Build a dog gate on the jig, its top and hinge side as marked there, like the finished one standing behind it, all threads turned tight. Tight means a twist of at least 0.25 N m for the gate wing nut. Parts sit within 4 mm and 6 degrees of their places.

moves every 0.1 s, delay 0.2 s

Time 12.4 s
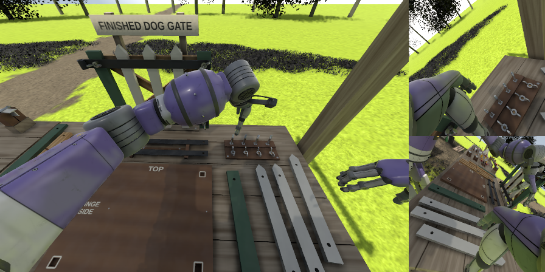C545 R611590286500600500405500530096t515488623i521606624m504606625r487607622e627528212 L536583350500600500459500409096t515512623i521394624m504394625r487393622e456550302 E502545

E494543
E491560
E492557
hold
hold
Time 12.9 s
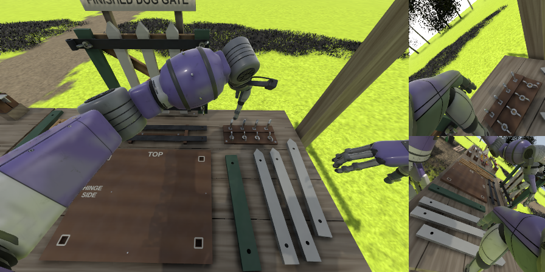C555 R610587291500600500404500528096t515488623i521606624m504606625r487607622e627525217 L533580352500600500461500408096t515512623i521394624m504394625r487393622e454547303 E501555

hold
hold
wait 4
Li501500500r500507501
Li502500500m501500500r500533498
Lm502500500r502561474
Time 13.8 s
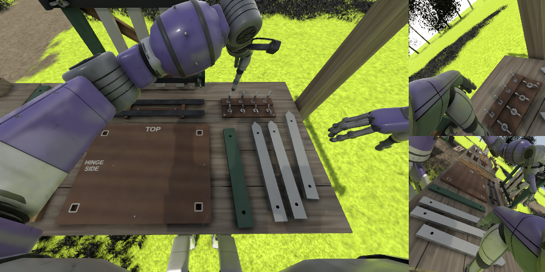C560 R609585294500600500404500526096t515488623i521606624m504606625r487607622e628523220 L531578354500600500462500407096t515512623i521394624m504394625r487393622e453546304 E500560

Li502500500r502553453
Lr504527452
Lr501506475
hold
Lr500500495
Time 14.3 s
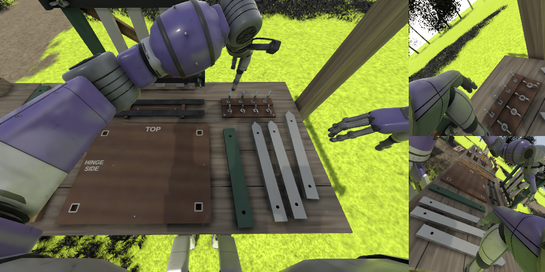C560 R609585294500600500404500526096t515488623i521606624m504606625r487607622e628523220 L531578354500600500462500407096t515512623i524395624m506394625r490460573e453546304 E500560

L500504503t500495501i500508501m500505500
L499514510t500490501i500514501m500511500
L499525518t500489501i500513500m500512500
L498536527t500487500i500511500m500512500
L498540529500499500500t500488500i500512500m500512500
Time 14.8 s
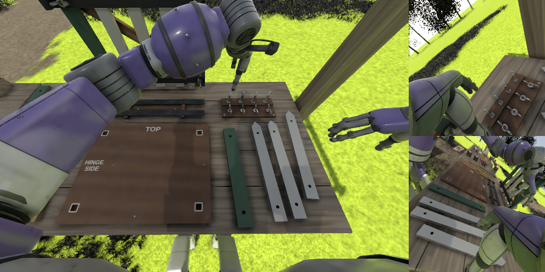C560 R609585294500600500404500526096t515488623i521606624m504606625r487607622e628523220 L531582357500600500462500407085t515505624i524406626m506402625r490460566e454548304 E500560

L499539525t500488500i500513500m500512500
L499534518t500487500i500512500m500512500
L499525510t500489500i500512500m500512500
L500517504t500490500i500512500m500512500
L500508501t500491500i500505500m500512500
